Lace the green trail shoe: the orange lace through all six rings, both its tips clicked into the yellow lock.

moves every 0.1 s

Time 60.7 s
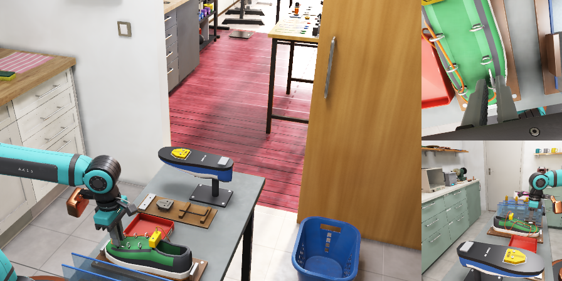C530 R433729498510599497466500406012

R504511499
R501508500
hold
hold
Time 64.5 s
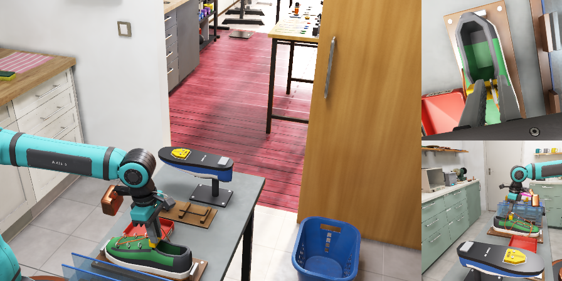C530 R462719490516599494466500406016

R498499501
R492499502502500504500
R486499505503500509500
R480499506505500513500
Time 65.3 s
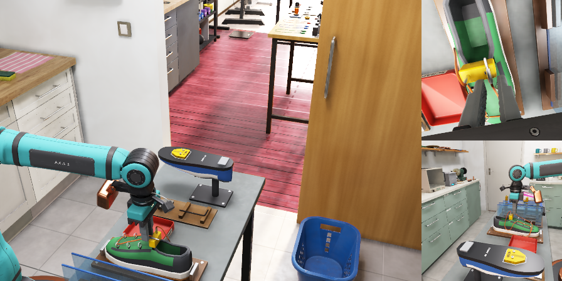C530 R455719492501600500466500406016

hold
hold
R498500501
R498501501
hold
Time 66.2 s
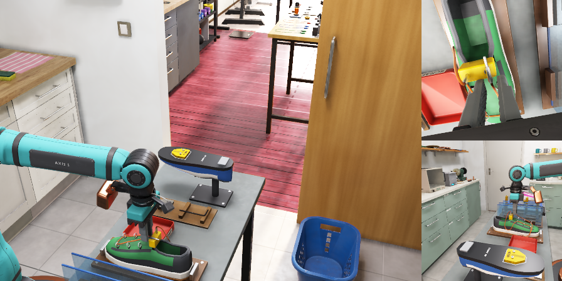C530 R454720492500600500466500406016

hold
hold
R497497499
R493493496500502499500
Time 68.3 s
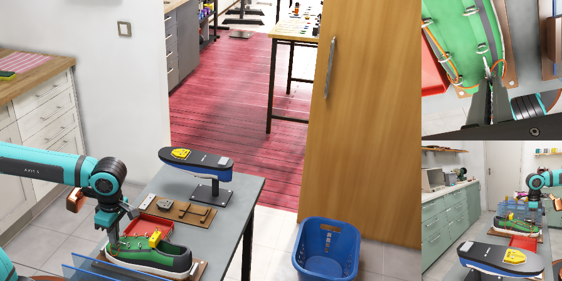C530 R429730499495600502467500406005

R502500500
R504500498
R508501497
R509500497
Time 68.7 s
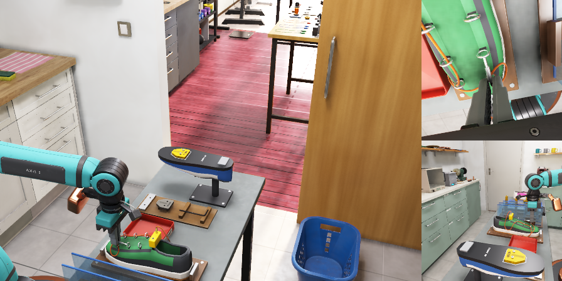C530 R430730499495600502467500406005

R510500497
R510500497
R510500497
R510500497
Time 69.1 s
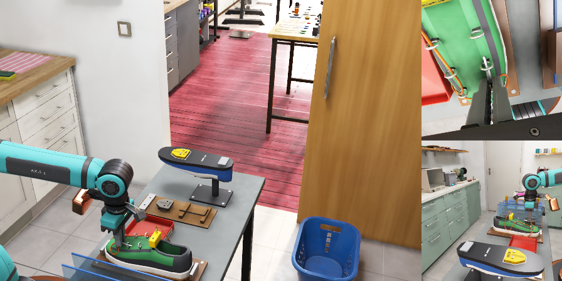C530 R434730498495600502467500406005

R508499497
R506499498
hold
R501499499
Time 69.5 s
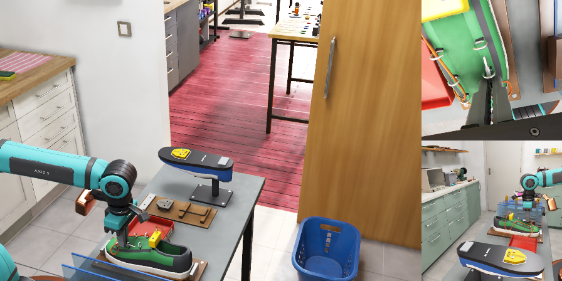C530 R436730497495600502467500406005

R500499500
hold
hold
R499499500500500500510
R499499500500500500507
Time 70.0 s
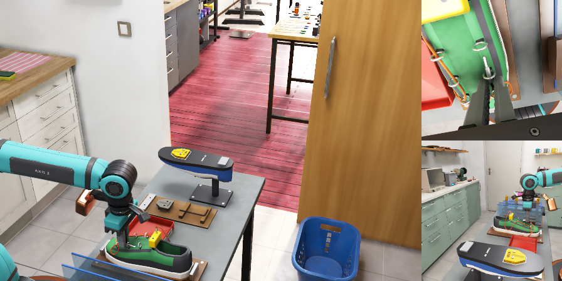C530 R436730497495600502467500406013

hold
hold
hold
R498495501499500497500
R498492501498500494500
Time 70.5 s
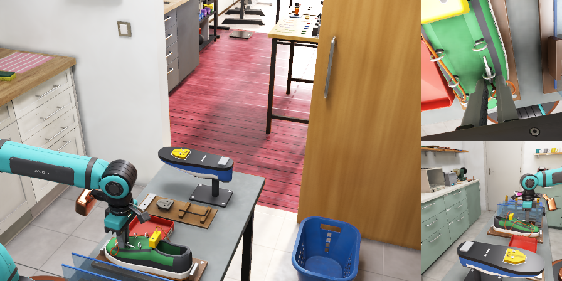C530 R436730497496600501467500406012

R503488499497500491500
R510486496497500491500
R517489494497500491500
R519494494497500491500
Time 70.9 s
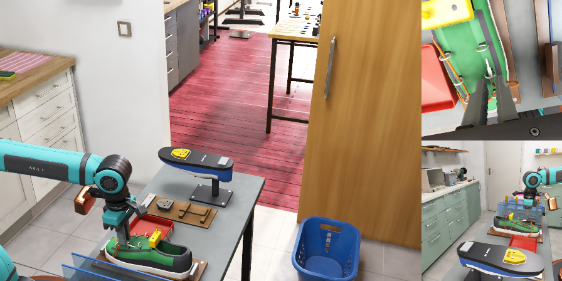C530 R437727496504600499467500406012

R515503495498500492500
R510509497498500494500
R505511498
R503509499
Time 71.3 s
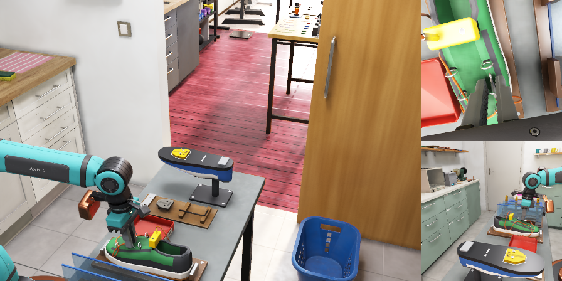C530 R443729494512599496466500406012

R501505500
hold
hold
R499500500500500500488
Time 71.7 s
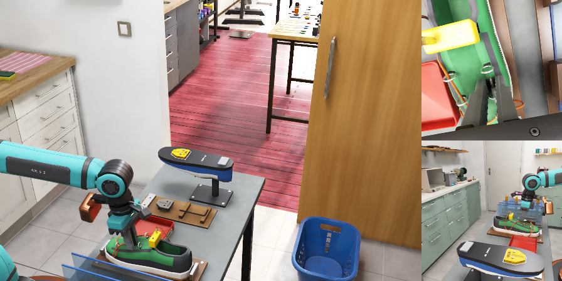C530 R443730494512599496466500406012

hold
hold
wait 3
R500499500499501496500
R500498500498501492500
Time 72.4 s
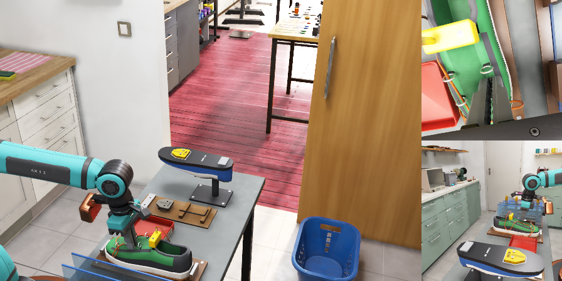C530 R443730494512599495466500406005

R501497500496501488500
R501497500496501486500
R501496500494501483500
R502495500493501479500
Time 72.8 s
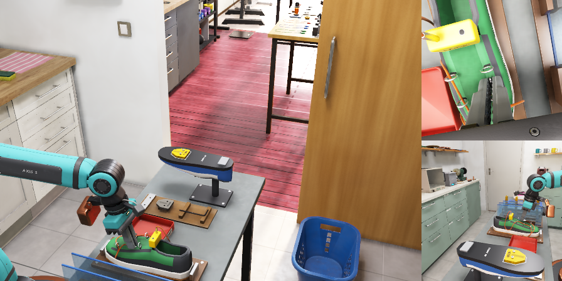C530 R444730494526596491465500406005

R502494499492500476500
R502493499492500475500
R503491499491500475500
R502490499491500476500
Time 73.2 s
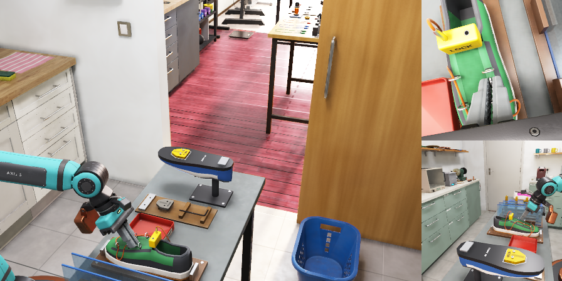C530 R445728493549585482465501406005

R502490500493500481500
R502489500
R503486500500500499500
R505483500503500507500
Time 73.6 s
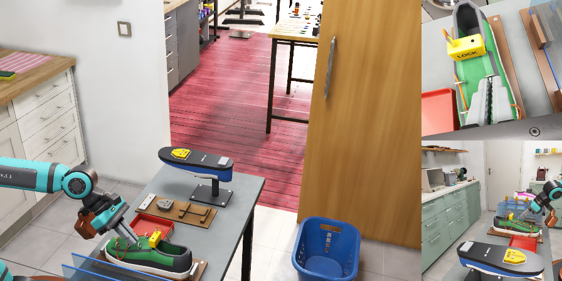C530 R445725493562575477465501406005

R507481499505500514500
R510481499507500519500
R514483499508500522500
R516485499508500523500
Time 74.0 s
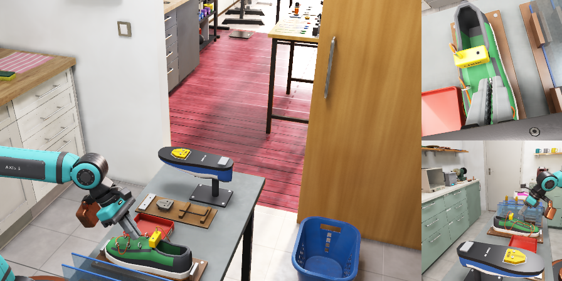C530 R448720493551584482465501406005

R517487498508500523500
R519489497508500522500
R525495495507500519500
R530501492505500515500
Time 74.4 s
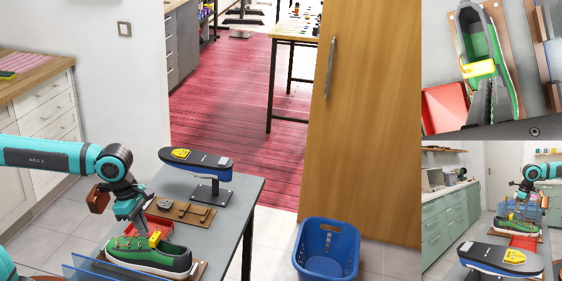C530 R453716492528595490465501407005

R526507493503500509500
R518510494
R507508497
R502505499500500500511
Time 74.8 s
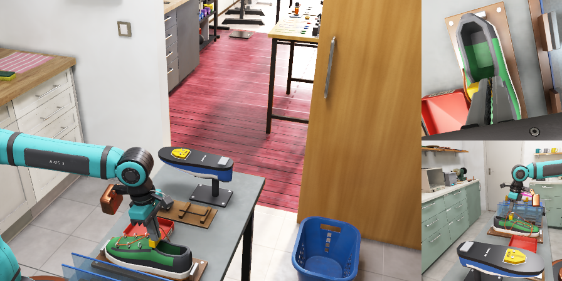C530 R461718490518598494464501407005

hold
hold
hold
R498499501500499501500
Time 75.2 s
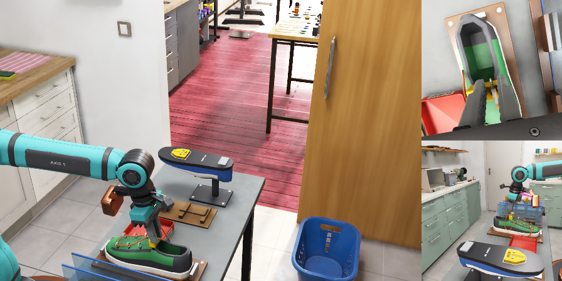C530 R462719489518598494464501407016

R492499502502499505500
R486499505503499510500
R480499506504499514500
R479499508505499515500
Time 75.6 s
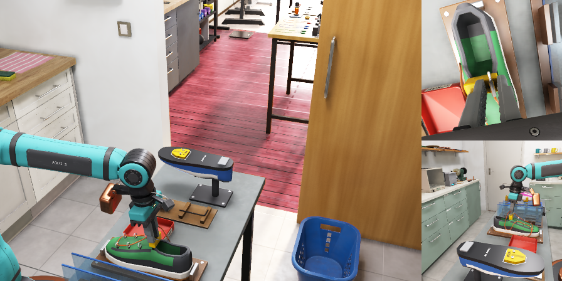C530 R459719490512599496465500406016

R484499506504499511500
R490499503
hold
hold
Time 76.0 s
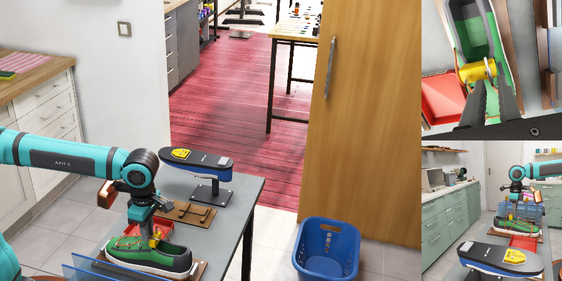C530 R455719492500600500466500406016

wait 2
R499500501
R498500501
R498501501
R498500500
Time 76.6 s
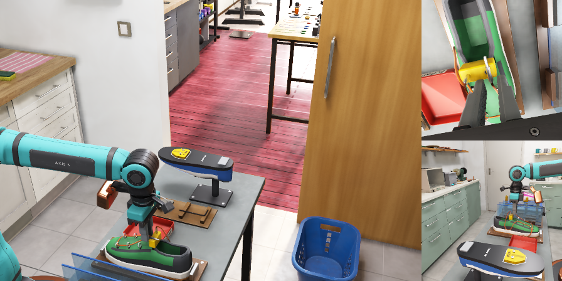C530 R455720492500600500466500406016

R498500500500500500484
hold
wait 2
R498499500
R495495498500501500500
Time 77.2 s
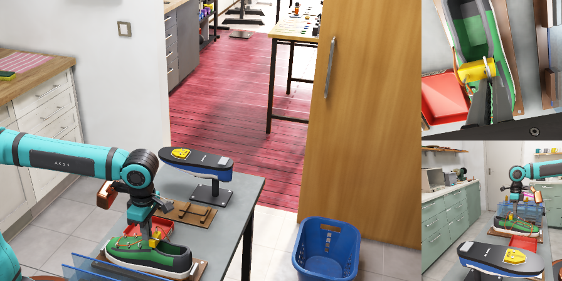C530 R454720492500600500466500406005

R490492494500503499500
R483494485502507499500
R475500476503511498500
R468511473504513500500
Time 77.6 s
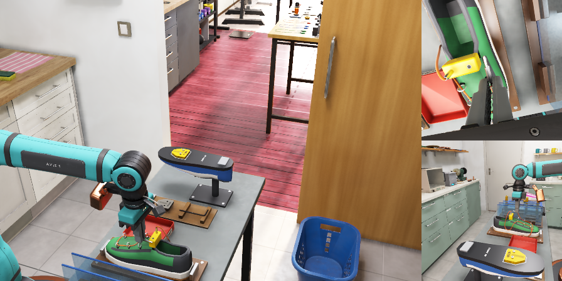C530 R450718489501600502461502408005

R464518478503511501500
R462519497502503503500
R465515516499495503500
R475510531498489503500
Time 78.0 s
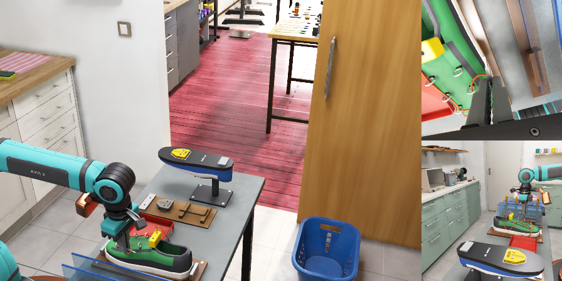C530 R438724487499600504456503410005

R488506536497487503500
R499505530498490503500
R504505521499493502500
hold
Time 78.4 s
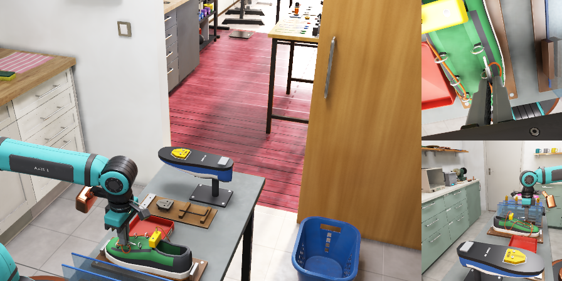C530 R437727495496600501466500406005

R501502505
hold
hold
hold
R502499499
